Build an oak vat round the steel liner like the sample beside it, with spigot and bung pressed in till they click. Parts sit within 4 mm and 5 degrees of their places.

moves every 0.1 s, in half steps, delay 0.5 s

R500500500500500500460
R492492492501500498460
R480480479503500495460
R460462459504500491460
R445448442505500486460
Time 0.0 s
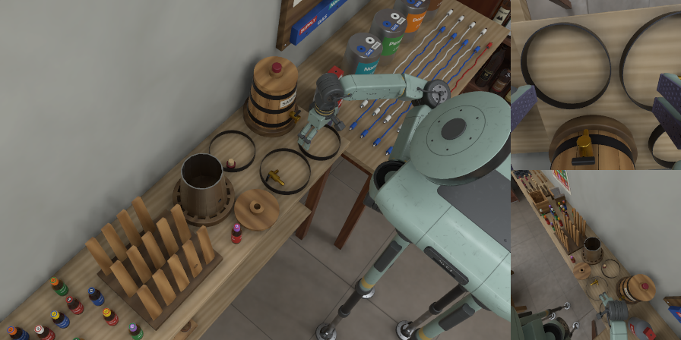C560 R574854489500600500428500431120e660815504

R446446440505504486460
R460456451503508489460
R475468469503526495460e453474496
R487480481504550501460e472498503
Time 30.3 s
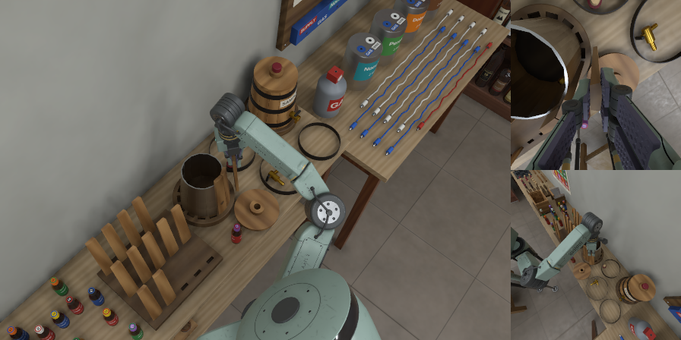C560 R504823444508600502598491520009e564799393

R469504492498502501500
R480508495
R494512500
R500516500
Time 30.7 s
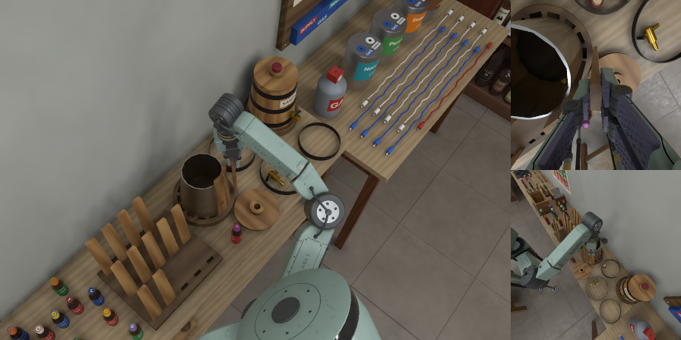C560 R502823443508600502598491520009e564799393

R501516502
R500518500
R500516500
R500510500
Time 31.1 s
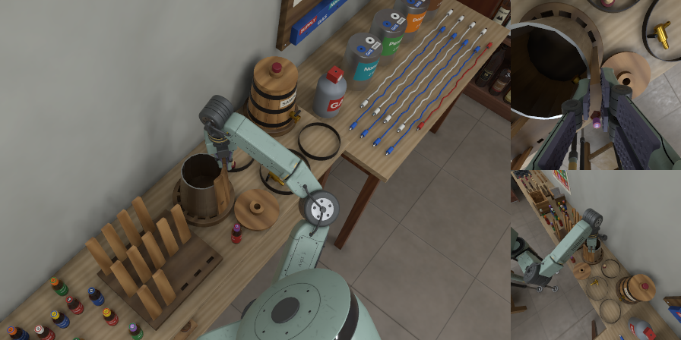C560 R497825442509600501598491519009e560799394

hold
hold
R500500500500500500517
hold
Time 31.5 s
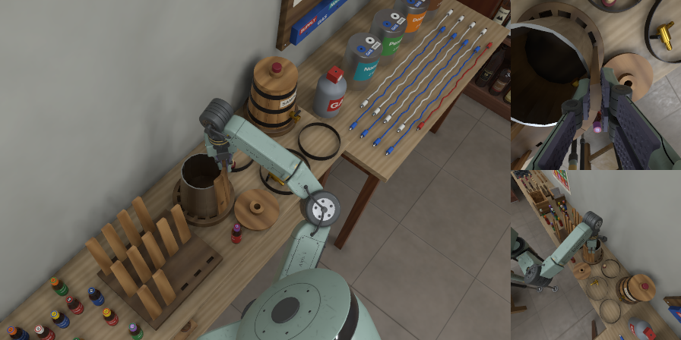C560 R497828442508600501598492519009e561800395

hold
hold
hold
hold
R500490500
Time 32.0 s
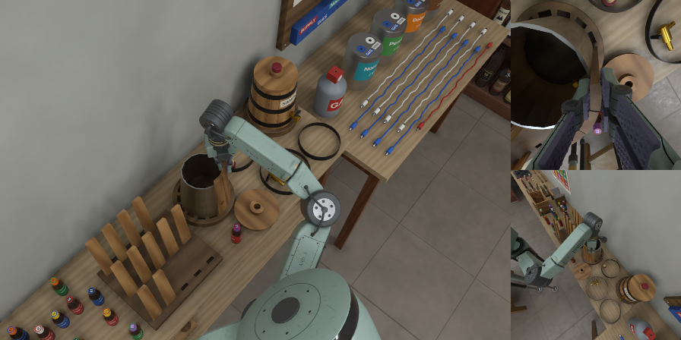C560 R497829442508600501598492519009e562801395

R498474501
R494460493
R488460485
R479468462502508499500
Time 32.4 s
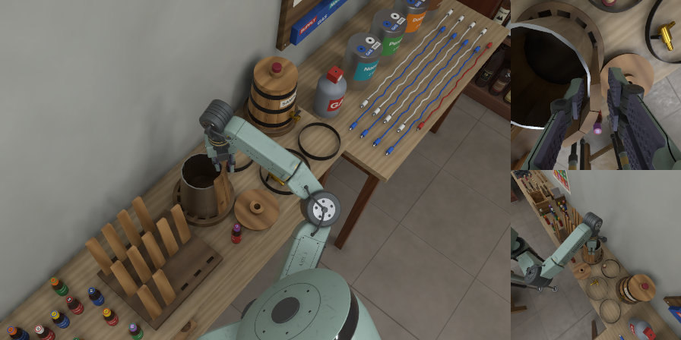C560 R497829442508600501598492519027e562801395

R467484432502524499500
R458496408502536499500
R450502393499542498500
R447504390499546496500e489478489
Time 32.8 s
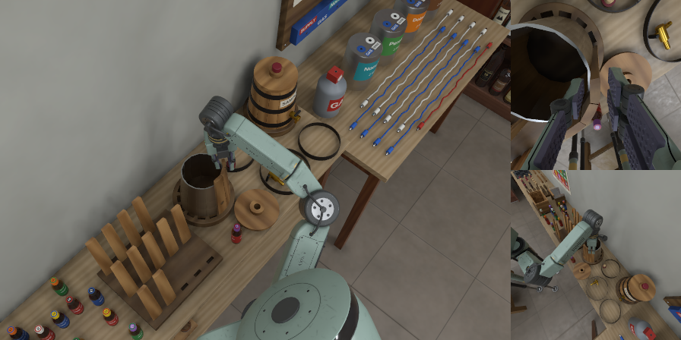C560 R496823442508600501598492519027e559798394

R445504389499548496500e478492504
R445504390497548497500e470500512
R445504389495548497500e463500516
R442502387495546497500e457500518
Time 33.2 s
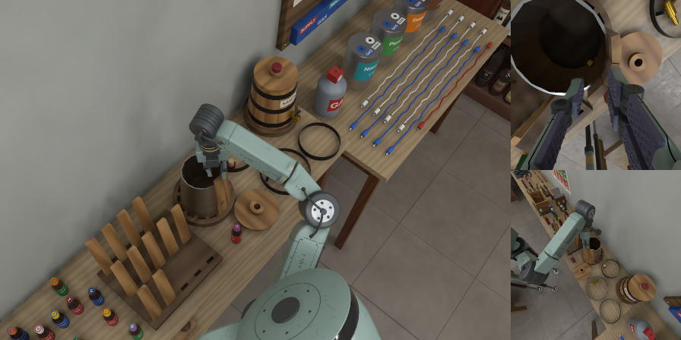C560 R490820429509600501599491505027e560793391

R443502389497542497500e451500517
R443504389498536499500e445502517
R443504389496528499500e438502517
R443502389496522499500e430502517
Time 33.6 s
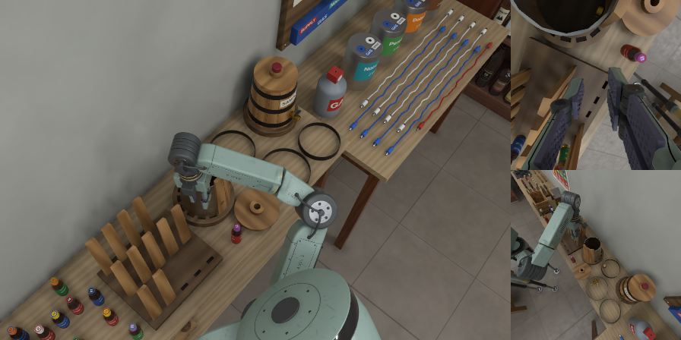C560 R479821407511599498595489473027e556790390

R446504392498514499500e425502514
R453504409498510501500e430504511
R466502435e448504506
R479500460e466504503
